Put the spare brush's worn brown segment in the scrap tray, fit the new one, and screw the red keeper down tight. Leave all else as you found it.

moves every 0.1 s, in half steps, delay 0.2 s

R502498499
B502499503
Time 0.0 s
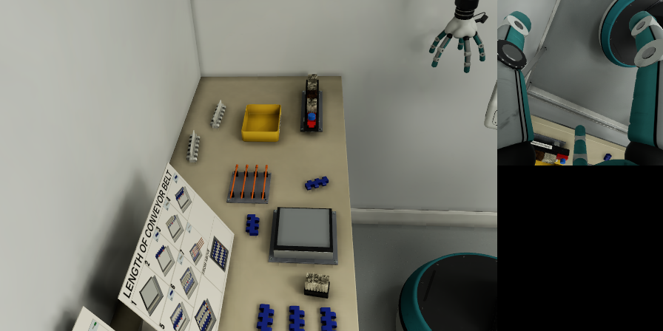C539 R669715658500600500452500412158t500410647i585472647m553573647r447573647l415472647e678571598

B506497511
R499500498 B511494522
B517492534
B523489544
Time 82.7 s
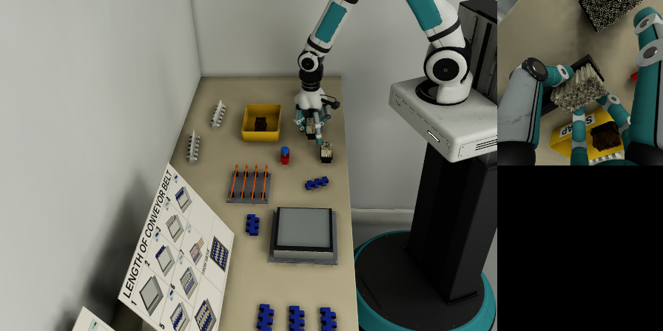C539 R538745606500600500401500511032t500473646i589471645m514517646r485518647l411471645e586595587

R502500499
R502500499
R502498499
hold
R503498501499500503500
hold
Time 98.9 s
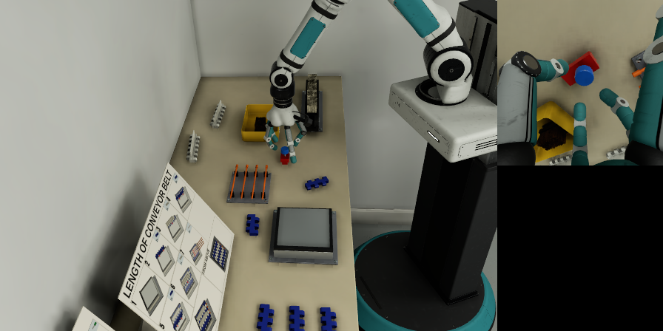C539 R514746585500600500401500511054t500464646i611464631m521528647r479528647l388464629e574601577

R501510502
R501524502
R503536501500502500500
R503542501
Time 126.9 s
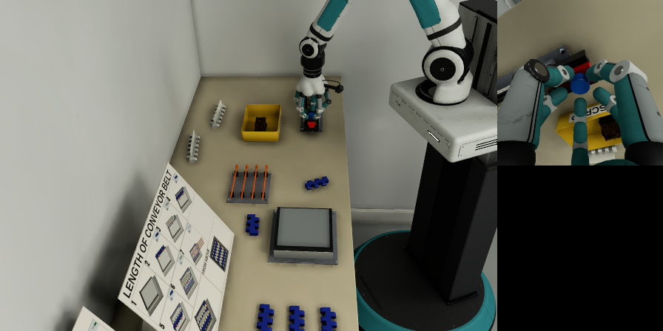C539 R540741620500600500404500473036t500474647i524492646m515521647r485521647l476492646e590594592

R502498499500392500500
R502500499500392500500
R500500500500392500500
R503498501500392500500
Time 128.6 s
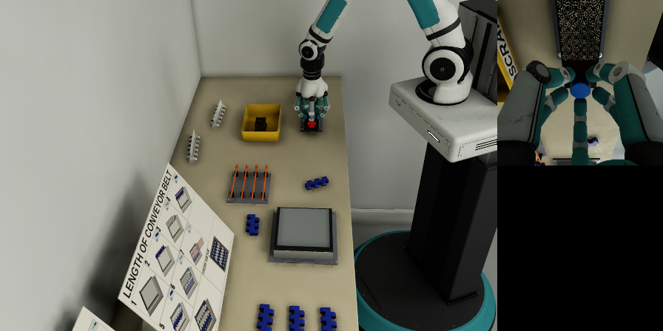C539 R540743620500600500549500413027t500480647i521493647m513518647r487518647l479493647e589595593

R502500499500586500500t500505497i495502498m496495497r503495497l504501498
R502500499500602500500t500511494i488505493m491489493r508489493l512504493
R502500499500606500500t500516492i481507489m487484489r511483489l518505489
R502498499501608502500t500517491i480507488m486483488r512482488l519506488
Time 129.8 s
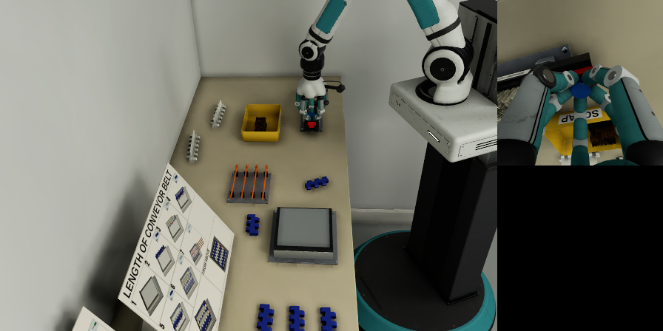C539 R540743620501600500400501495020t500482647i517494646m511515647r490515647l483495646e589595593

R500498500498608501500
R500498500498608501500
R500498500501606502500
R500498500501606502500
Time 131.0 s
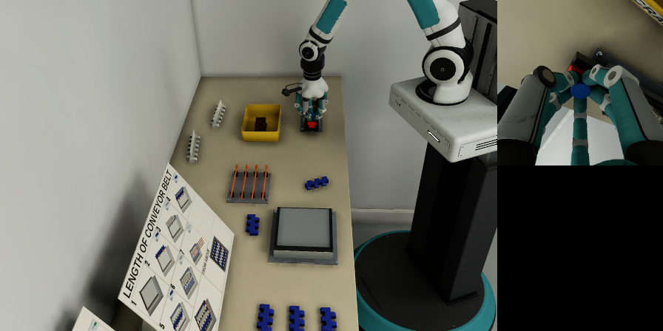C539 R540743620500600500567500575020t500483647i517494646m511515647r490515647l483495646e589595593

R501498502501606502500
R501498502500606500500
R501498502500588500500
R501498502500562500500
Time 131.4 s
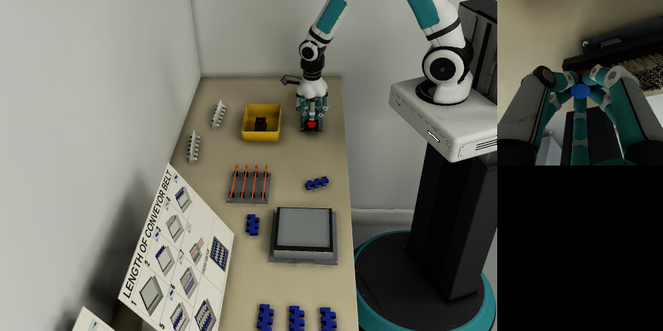C539 R540743620500600500600500505020t500483647i517494646m511515647r489515647l483495646e589595593

R501498502500536500500
hold
hold
Rt500514493i483506490m489485490r511485489l517504490
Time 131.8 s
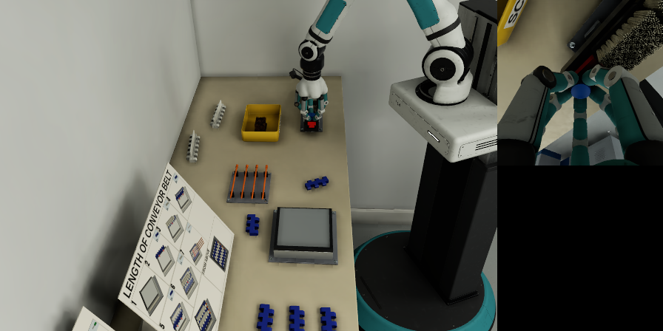C539 R540743620500600500594500466020t500483647i517494646m511515647r489515647l483495646e588595593

Rt500506497i492503496m495493496r505493496l508502496
R503496501500496500500t500499500i501500500m500500501r500500501l500500501
R503494501500492500500m500501500r500501500l499500500
R503492501500480500500
R501488502500462500500t500500499i501500500m500500499r500500499l500500499
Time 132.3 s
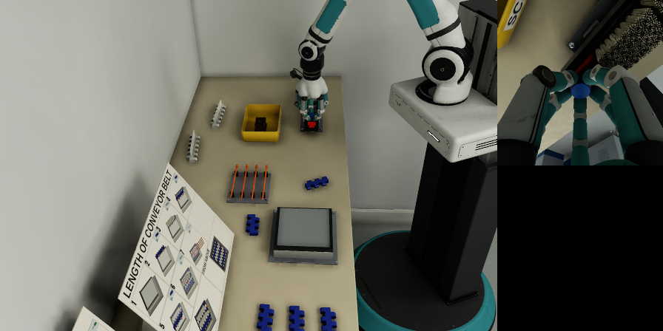C539 R540743620500600500594500467023t500481647i518494647m512516648r488516648l482494647e589595593

R502488499500432500500t500499499i502499499m501501499r499501499l499500499
R502492499500406500500t500494499i505498500m504504499r497504499l495498499
R502496499500394500500i505498500m504505499r497505499l494498499
R503498501500392500500m503503500r498503499l495498500
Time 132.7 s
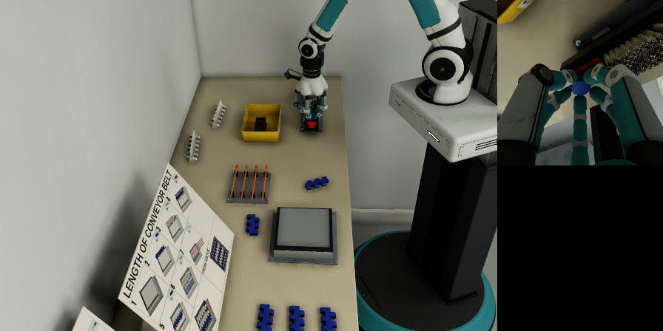C539 R540741620500600501599500513027t500479647i521493646m512518647r487518647l480494646e590594592

R503500501500392500500r499501500l498499500
R502500499500392500500
R502498499500392500500
R502498499499392498500
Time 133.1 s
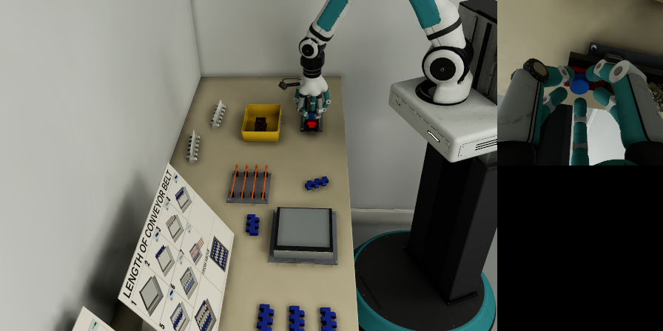C539 R540741620500600501560500580035t500475646i524492647m515521647r485521647l476492646e590594592

R503498501499392498500
R501500502500392500500
R500500500500394500500
R502498499500394500500
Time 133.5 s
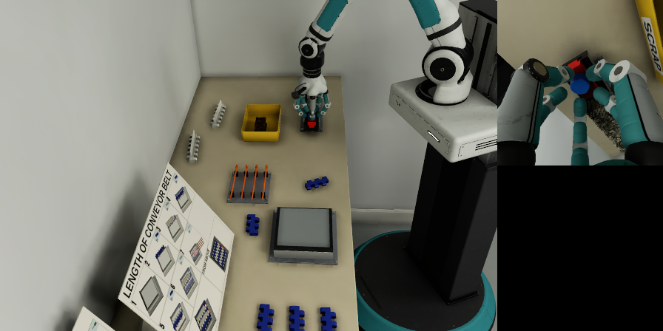C539 R540741620500600500484500599035t500475646i524492647m515521647r485521647l476492646e590594592

R502498499500392500500
R503498501500392500500
R503500501500392500500
R500498500500392500500
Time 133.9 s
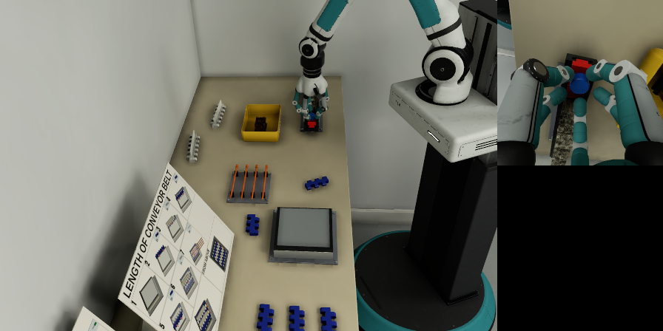C539 R540741620500600500425500566035t500475646i524492647m515521647r485521647l476492646e590594592

R500498500500392500500
R502498499500392500500
R503500501500392500500
R502500499500392500500
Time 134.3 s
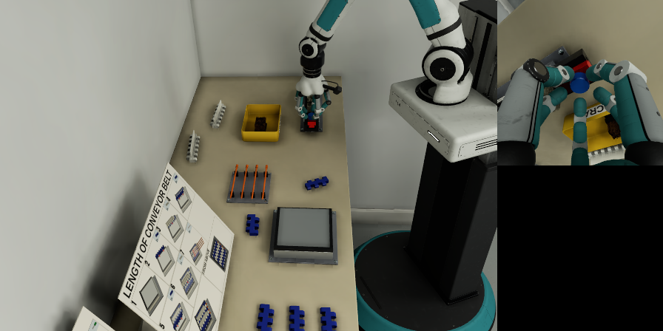C539 R540741620500600500401500483035t500475646i524492647m515521647r485521647l476492646e590594592

R500498500500392500500
R502498499502392499500
R503498501502392499500
R502498499500392500500
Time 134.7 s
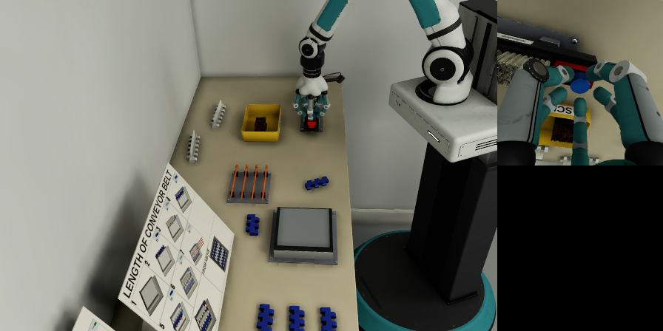C539 R540741620500600500443500418035t500475646i524492647m515521647r485521647l476492646e590594592

R500498500500392500500
R501500502500396500500
R503504501500414500500
R502506499500436500500
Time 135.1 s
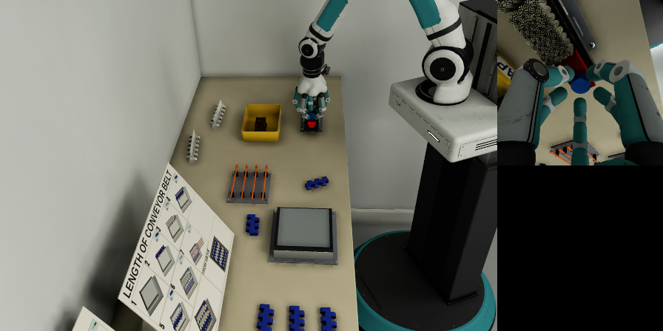C539 R540741620500600500509500400035t500475646i524492647m515521647r485521647l476492646e590594592

R502508499500462500500
R500508500500480500500
hold
R503500501
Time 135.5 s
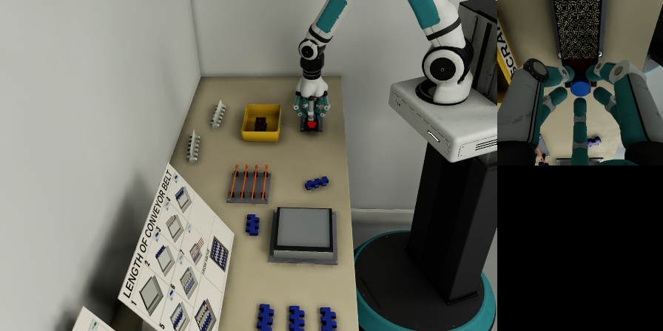C539 R540743620500600500549500413035t500475646i524492647m515521647r485521647l476492646e589595593

hold
hold
Rt500501500i498501500m499499500r501499500
R500500500500502500500t500505500i495502500m497496500r503496500l504502500
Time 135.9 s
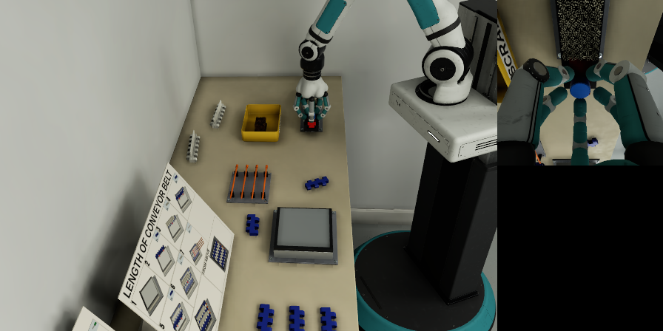C539 R540743620500600500550500413035t500475646i524492647m515521647r485521647l476492646e589595593

R500500500500508500500t500508500i492503500m495493500r505493500l507503500
R502498499500518500500t500510500i495502500m494491500r506492500l510504500
R502498499500552500500t500505500i495502500m497496500r503495500l504501500
R502498499501586502500t500499500i499500499m500500499r500500499l502500500
R502500499501602502500t500506496i491503495m494493495r505492495l506502496
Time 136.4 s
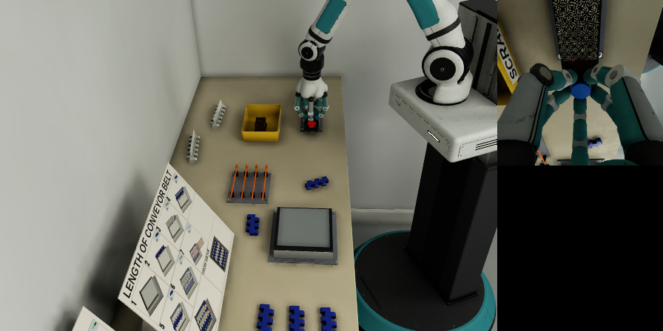C539 R540743620500600500540500408023t500481647i519494647m512516648r489516648l482494647e589595593

R502500499500606500500t500512494i484506491m489487491r510486491l514504492
R500500500498608501500t500516491i480508487m486483487r513482487l519506488
R500498500498608501500i480508488m487484488r512483488
R502498499500606500500
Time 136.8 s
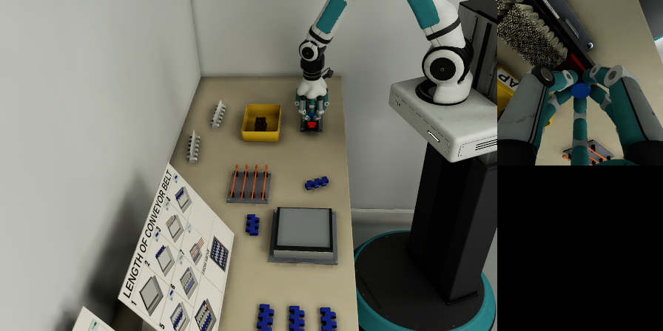C539 R540743620500600500467500406021t500482647i518494647m511515647r489515647l483494646e589595593

R500498500500606500500t500514492i481507489m488484489
R500498500500606500500
R500498500500608500500
R500498500500608500500
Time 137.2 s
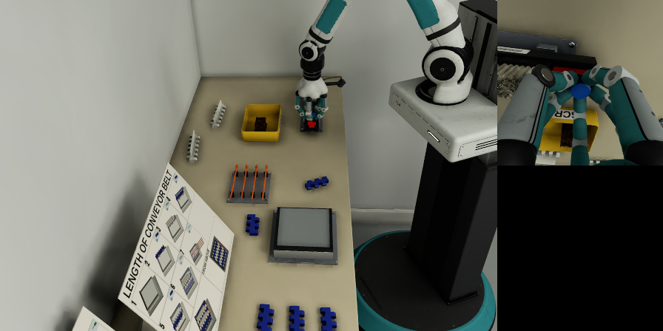C539 R540743620500600500410500456020t500482646i517494646m511515646r489514647l483495646e588595593

R500498500500608500500
R500498500501606502500
R500498500501606502500
R500498500498606501500
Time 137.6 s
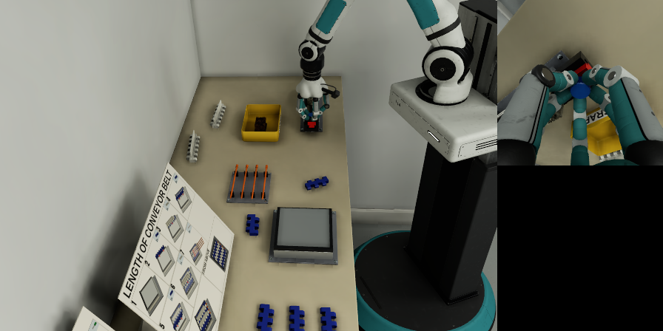C539 R540743620501600500406500533020t500482646i517494646m511515646r489514647l483495646e588595593

R500498500498608501500
R500498500500608500500
R500498500500606500500
R500498500500606500500
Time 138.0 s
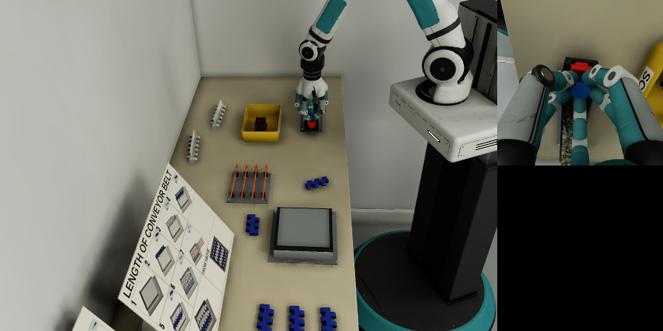C539 R540743620500600500448500585020t500482646i517494646m511515646r489514647l483495646e588595593

R500498500501608502500
R500498500501608502500
R500498500500606500500
R500498500500606500500
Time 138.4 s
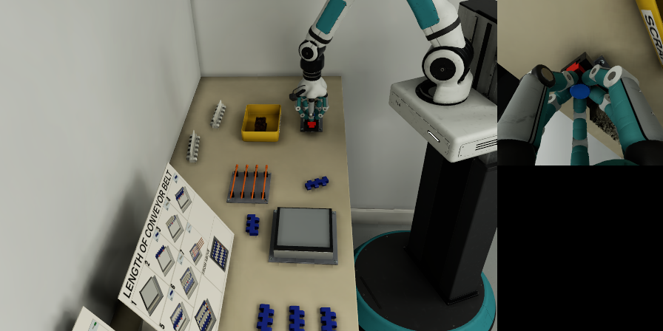C539 R540743620500600500533500594020t500482646i517494646m511515646r489514647l483495646e588595593

R500498500500608500500
R500498500501608502500
R500498500501606502500
R500498500500606500500
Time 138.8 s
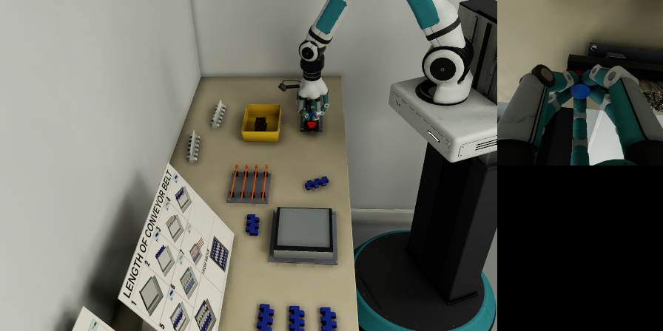C539 R540743620500600500590500543020t500482646i517494646m511515646r489514647l483495646e588595593

R501498502498588501500
R501498502500562500500
R500498500500536500500
hold
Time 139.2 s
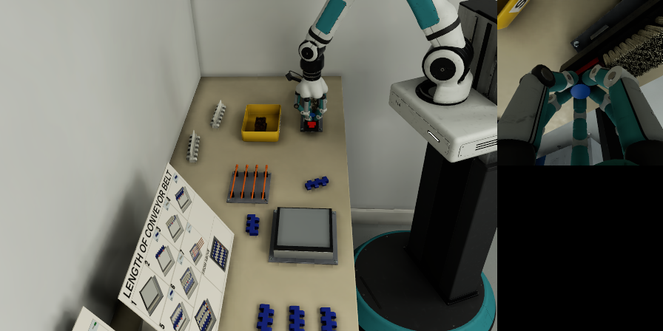C539 R540743620500600500597500476020t500482646i517494646m511515646r489514647l483495646e588595593

hold
hold
Rt500511494i486505492m491487492r510487491l514503492
Rt500504499i495502498m497495498r503495498l505501498
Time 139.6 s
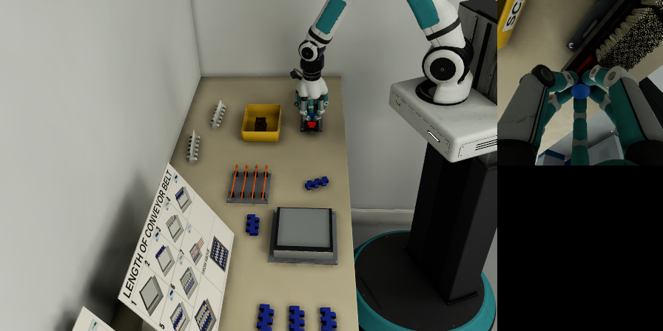C539 R540743620500600500594500465020t500482646i517494647m511515647r489515647l483495646e588595593

R501496502500496500500t500499500i501500500m500501500r499500500l499500500
R501494502500494500500
R500490500498480501500t500499499m500500499r500500499
R502488499498462501500i501499499m501500499r500500499l500500499
R503488501500432500500t500497500i503499499m502501499r499502499l497499499
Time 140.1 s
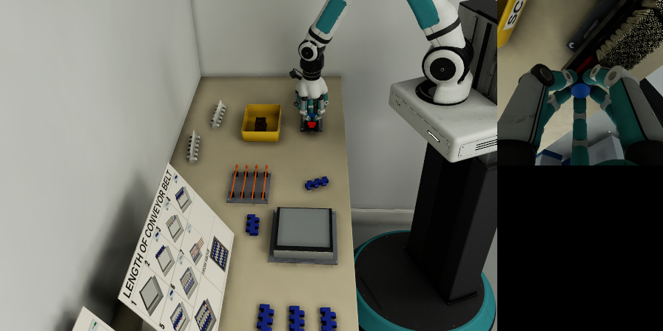C539 R540742620500600500596500472025t500481647i519494647m512517647r487516648l481494646e589595593

R503492501500406500500t500495500i506498499m503504499r497505499l494498500
R502496499500394500500t500495500i505498500
R502498499500392500500r498503500l497499501
R502498499500392500500m500501500
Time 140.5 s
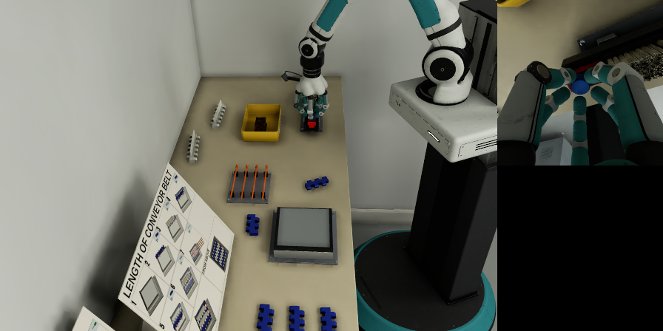C539 R540741620500600500594500533032t500476646i523492646m515520646r485520646l477493646e590594592

R503498501500392500500
R503500501500392500500
R503500501500392500500
R502498499500392500500l500499500
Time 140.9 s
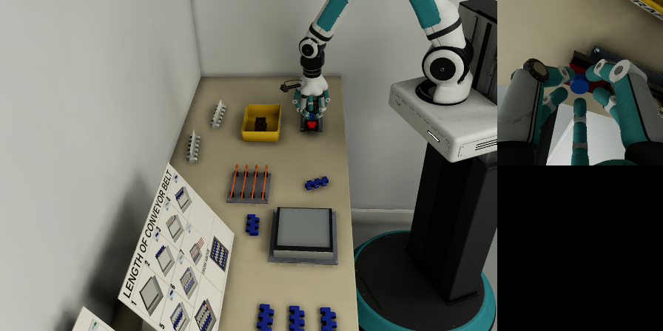C539 R540741620500600500551500586035t500475646i524492646m515521646r485521646l476493647e590594592

R502498499500392500500
R502498499500392500500
R500500500500394500500
R501498502500394500500
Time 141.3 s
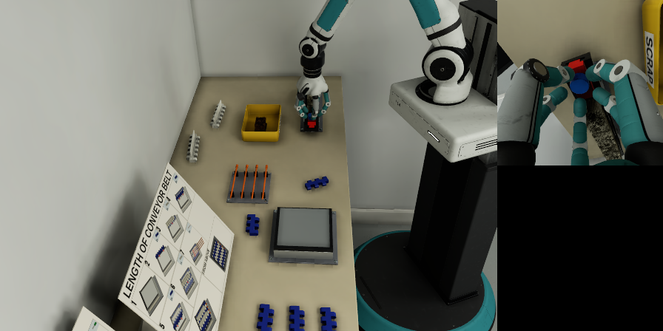C539 R540741620500600500465500594035t500475646i524492646m515521646r485521646l476492647e590594592

R503498501500392500500
R502498499502392499500
R502500499502392499500
R500500500500392500500
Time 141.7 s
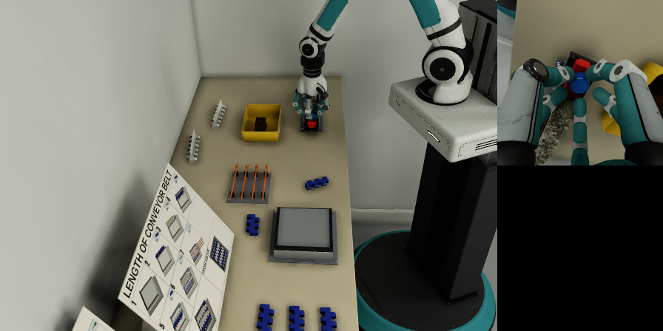C539 R540741620500600500409500541035t500475646i524492646m515521646r485521646l476492647e590594592

R501498502500392500500
R503498501500392500500
R502498499500392500500
R502498499500392500500
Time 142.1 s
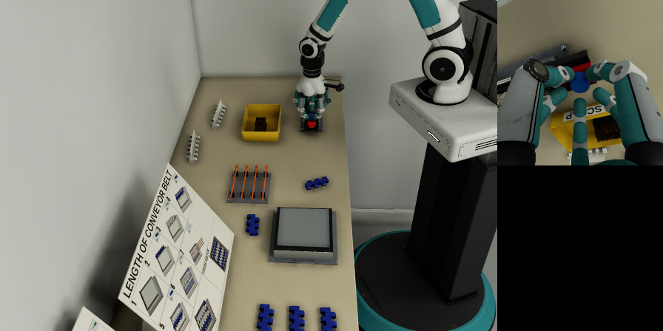C539 R540741620500600500407500464035t500475646i524492646m515521646r485521646l476492647e590594592

R502498499500392500500
R502500499500392500500
R501500502500392500500
R501498502502392499500
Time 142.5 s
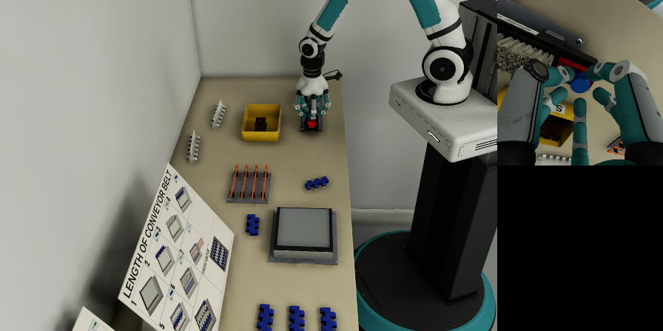C539 R540741620500600500461500408035t500475646i524492646m515521646r485521646l476492647e590594592

R502498499500396500500
R502502499500414500500
R503508501500436500500
R500510500500462500500
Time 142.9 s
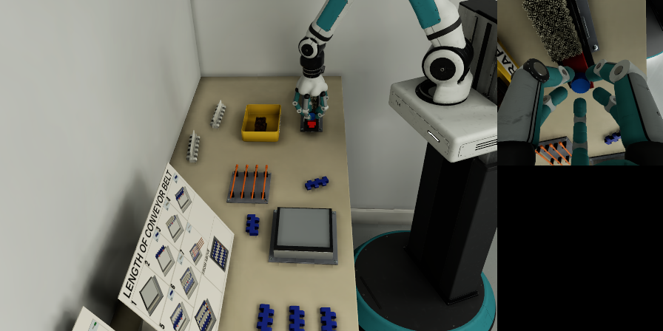C539 R540741620500600500532500405035t500475646i524492646m515521646r485521646l476492647e590594592

R500510500500482500500
R502506499501492502500
hold
hold
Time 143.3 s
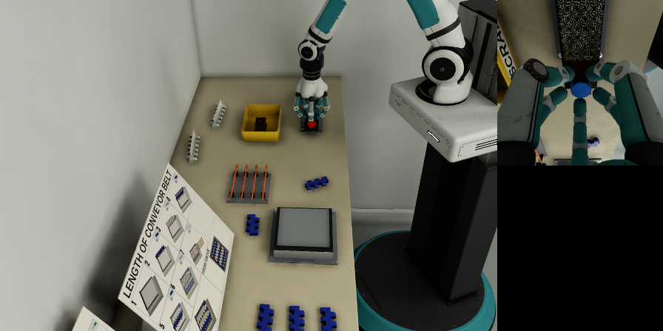C539 R540743620500600500550500413035t500475646i524492646m515521646r485521646l476492647e588595593

hold
R501498502500502500500t500501500i499501500r501499500l501501500
Rt500504500i496502500m498497500r503496500l505502500
R502498499500506500500t500508500i493503500m496494500r505493500l508503500
R502498499500518500500t500510500i490503500m494491500r506491500
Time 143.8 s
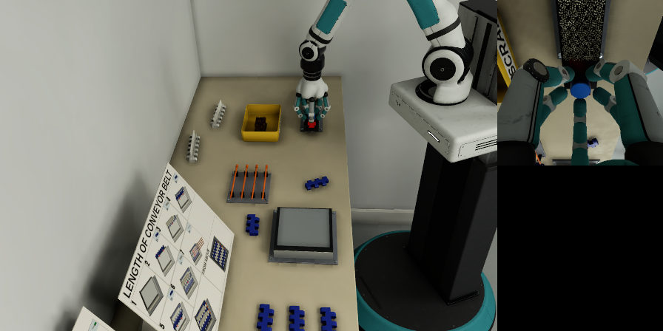C539 R540743620500600500549500413034t500475646i524492646m515521646r485520646l476492647e589595593

R502498499500552500500t500504500i496501500m498496500r503496500l505502500
R503500501500588500500t500504498i495502497m497496497r504495497l506502497
R502502499500606500500t500515490i479507486m487483486r513482485l522506486
R502500499500608500500t500526482i466512473m479472474r521471472l535510472
